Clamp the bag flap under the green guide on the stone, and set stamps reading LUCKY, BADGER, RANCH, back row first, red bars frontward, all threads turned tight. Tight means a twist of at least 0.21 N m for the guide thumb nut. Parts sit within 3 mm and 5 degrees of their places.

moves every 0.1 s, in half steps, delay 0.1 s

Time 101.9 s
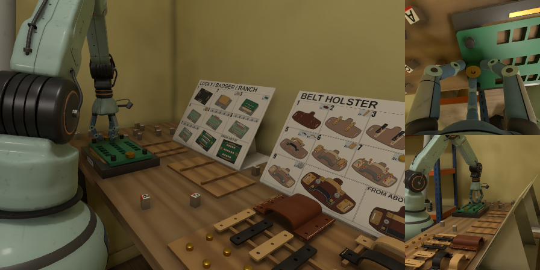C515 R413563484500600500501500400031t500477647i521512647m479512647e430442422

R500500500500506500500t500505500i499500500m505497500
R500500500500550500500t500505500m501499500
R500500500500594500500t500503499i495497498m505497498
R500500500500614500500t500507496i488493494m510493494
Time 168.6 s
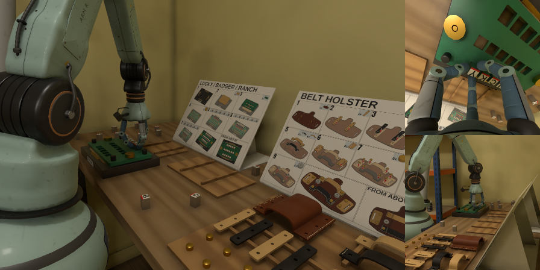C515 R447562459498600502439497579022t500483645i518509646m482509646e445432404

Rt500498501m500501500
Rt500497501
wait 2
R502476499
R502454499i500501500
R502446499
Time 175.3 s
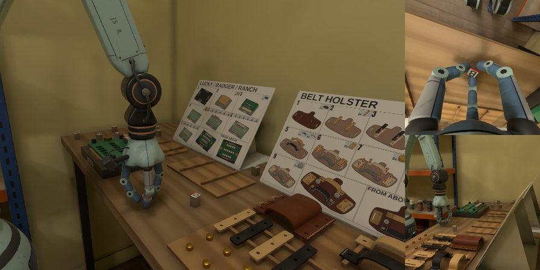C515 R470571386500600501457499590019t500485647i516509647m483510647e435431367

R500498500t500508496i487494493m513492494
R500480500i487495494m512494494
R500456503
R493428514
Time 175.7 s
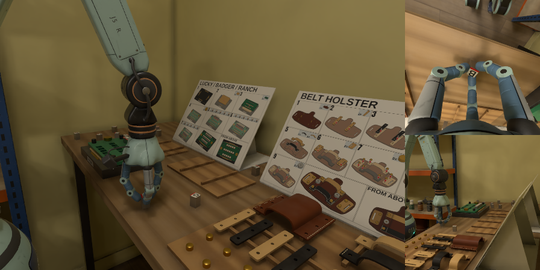C515 R470569386500600501457499591016t500486646i515507646m484508646e434430366

R483410530498498501500
R466426562498496501500
R450454590500494500500
R441478608500492500500
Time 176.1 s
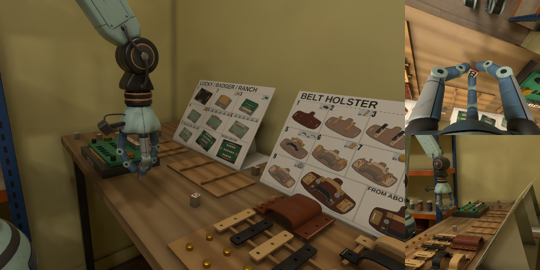C515 R465553393500600501456499590016t500486646i515507647m484508646e420425359

R440494612501492502500
R437502612501492502500
R437502612501492502500
R437502612501492502500
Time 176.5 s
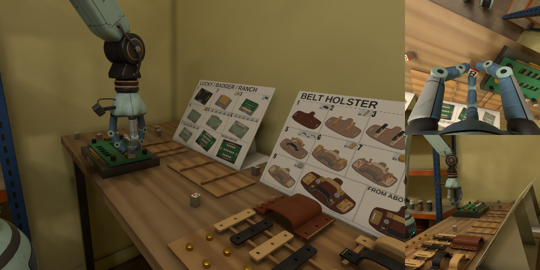C515 R452550417500600500451500587016t500486646i515507647m484508646e420426365

R437502612501494502500
R437502612501494502500
R437502612501492502500i487496494
R438504611504492502500
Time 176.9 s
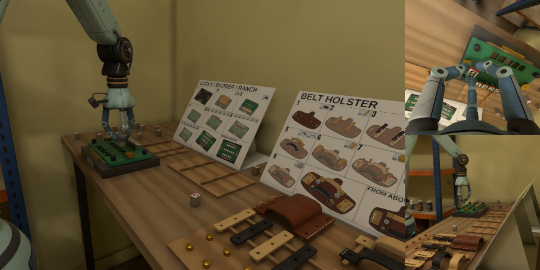C515 R439549441500600500446500584016t500486646i515507647m484508646e420430378

R438504611504492502500
R442506602501494502500
R449510589501494502500m513495494
R463522565
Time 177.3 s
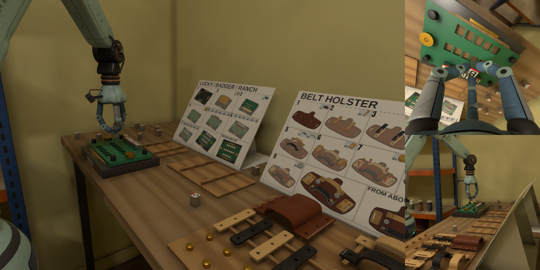C515 R425549464500600500442500581016t500486646i514508647m484508646e418438394

R476532540503498500500
R490536519
R498536504
R502524499
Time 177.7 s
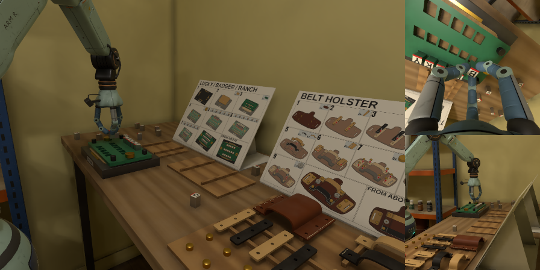C515 R420555475500600501440499580016t500486646i514508647m484508646e416444403

hold
R500500500
hold
hold
R500502500500494500500
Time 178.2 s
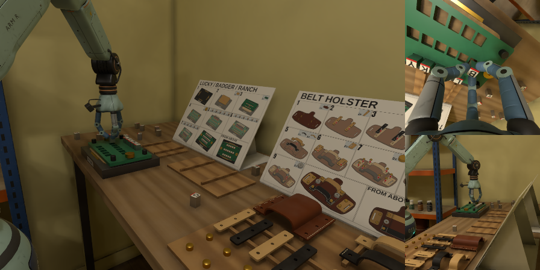C515 R420558474500600501440499580016t500486646i514508647m484508646e416445404

R499506498500490500500
R499510498t500506497m513496494
R499512498
R500514500
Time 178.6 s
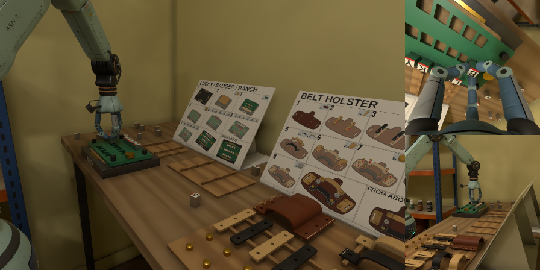C515 R420560474500600501437499577016t500486646i514508647m484508646e416446404

R500514500
R500510500
hold
hold
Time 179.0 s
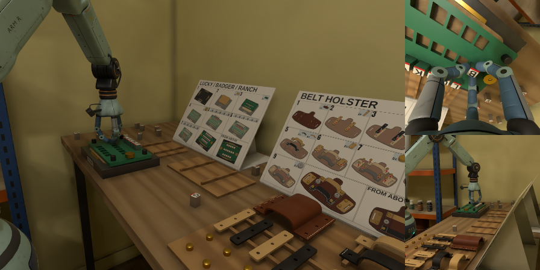C515 R419562474500600501437499577016t500486646i514508647m485508646e416447405

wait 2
Rt500503499i493498497m507498497
Rt500499500i499500500m501500500
Rt500498500i502501500m498501500
Rt500496500i503502500m497502500
hold
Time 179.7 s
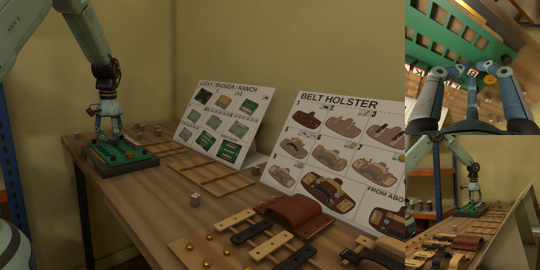C515 R419562474500600501437499577019t500484646i516508647m483509647e416447405

Rt500498500
Rt500498500i501501500m501500500
Rm501500500
Rt500498501
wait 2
R500478500
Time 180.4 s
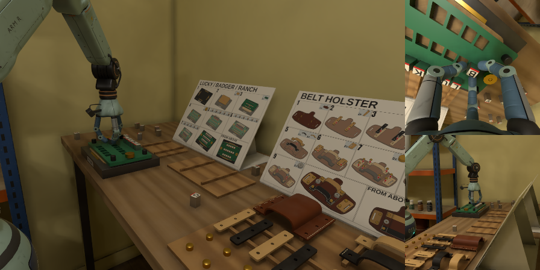C515 R419563474500600501437499577025t500480647i518510647m482510646e416447405

R500456503500504500500t500497500i502502500m498501500
R500446516500530500500
R500448531500562500500
R500468541500584500500
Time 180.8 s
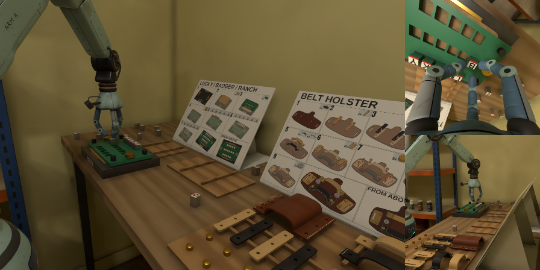C515 R419555476500600502444499583029t500477647i519511647m481511646e416445403

R500488547500598500500
R499498550500602500500
R501500551500604500500
R499502550500604500500
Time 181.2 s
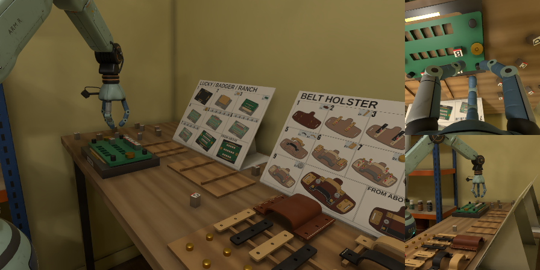C515 R419550486500600501512499599030t500476647i520512647m480511647e415449408

R499500550502606499500
R499500550502604499500
R499500550503604500500
R502502550503604500500
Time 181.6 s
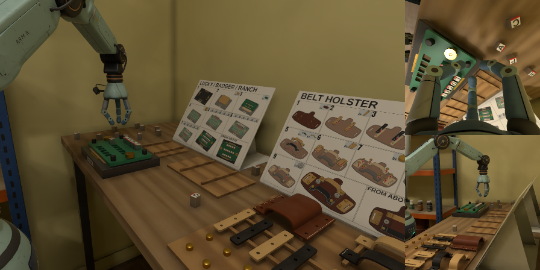C515 R419550497501600500579499561030t500476647i520512647m480511647e414458416

R502502550502604499500
R499502550502604499500
R499504550502604499500
R501520546502596499500
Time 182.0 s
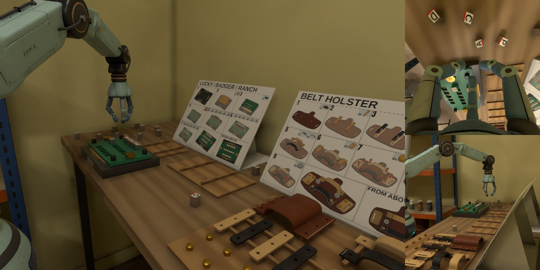C515 R420550508501600500599499487030t500476647i520512647m480511647e413469424

R501538538502582499500
R499544524500548500500
R499542508500518500500
R501526502
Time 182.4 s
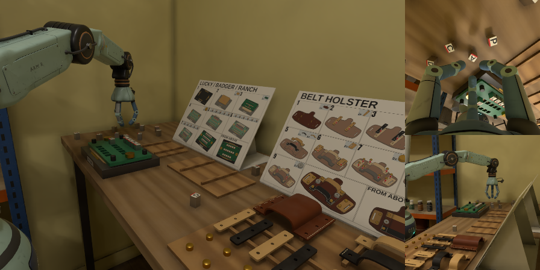C515 R420556515501600499577499436030t500476647i520512647m480511647e413485431

hold
hold
R500500500
hold
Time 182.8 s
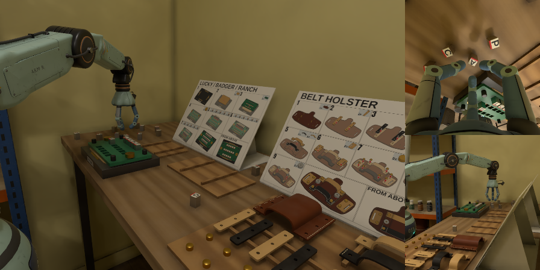C515 R420560516501600499575499434030t500476647i520512647m480511647e413486431

hold
R500520500
R500540500501500502500t500505500i495497500m504498500
R502546499
R502542499t500505500i495497500m504498500
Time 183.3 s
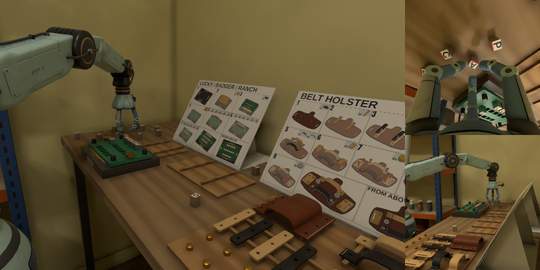C515 R420564516500600499575499434029t500477647i520511647m481511647e413487431

R500524500502500499500t500505500i495497500m504497500
R500508500t500505500i499500500m501500500
Rt500505500i500500499
Rt500501499i496498498m503499499
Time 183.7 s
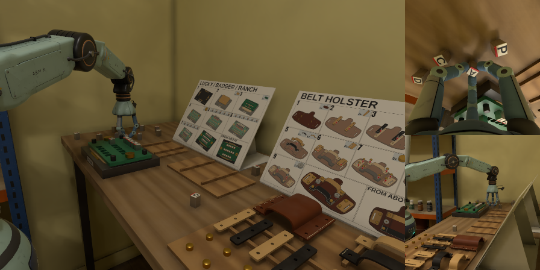C515 R420570516501600500575500434019t500484647i516509648m483509647e413488432

Rt500503498i491495496m508496497
Rt500506496i487493494m512493494
R500496500t500508496i486493493m513493493
R500476500i487494494m513494494
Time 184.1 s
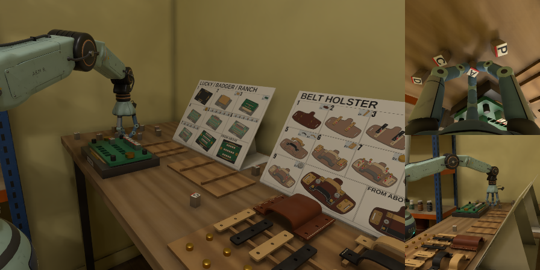C515 R420570516501600500575500434017t500485646i515508647m484508647e413488432

R500450500500498500500
R501420489500480500500
R502404477500456500500
R503426459498428501500
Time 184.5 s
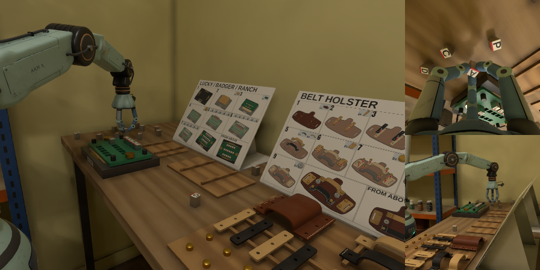C515 R420560515501600500579500439016t500486646i515507647m485508647e413482430

R504462445498404501500
R506486441498394501500
R506494441498388501500
R504500442498388501500
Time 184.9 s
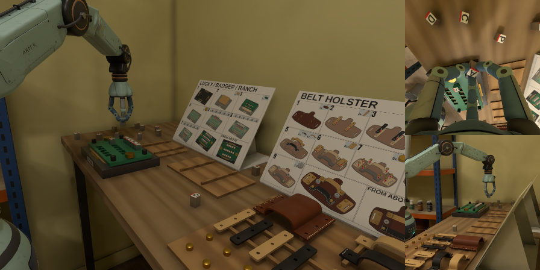C515 R421549504500600501600500500016t500486646i515507647m485508647e415465421

R503500441500388500500i487495494
R504500439499388498500
R504498439497390500500
R506498441498390501500
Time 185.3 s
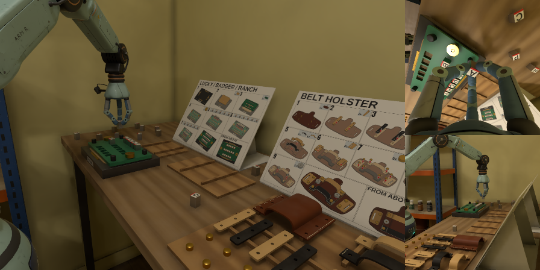C515 R422550491500600501566499575016t500486646i515507647m485508647e416453411

R506500441498390501500
R504502442497390500500
R503504443497394500500
R503516451498410501500
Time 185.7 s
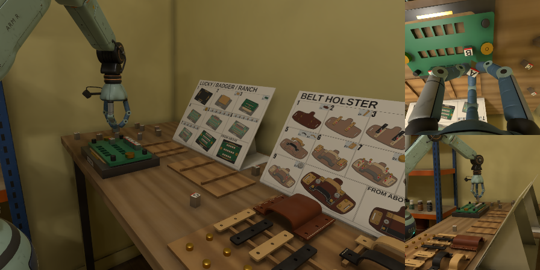C515 R423550478500600500488500599016t500486646i515507647m485508647e417445403

R502528462500428500500
R501538479500460500500i486496494m513495493
R501538494
R500526500497498500500
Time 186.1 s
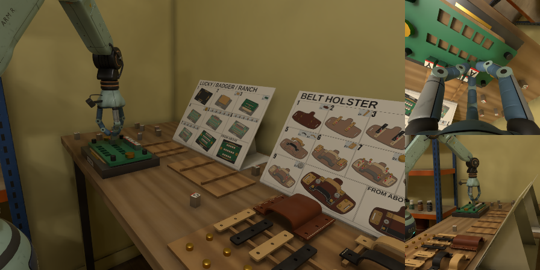C515 R423555469500600501440499580016t500486646i514508647m484508647e417442399

hold
R500500500
hold
hold
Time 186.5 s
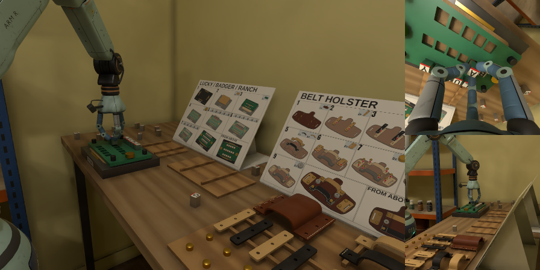C515 R423559469500600499439500579016t500486646i514508647m484508646e418444401

R502502499503498503500
R502504499504496505500
R502508499503496503500
R500512500
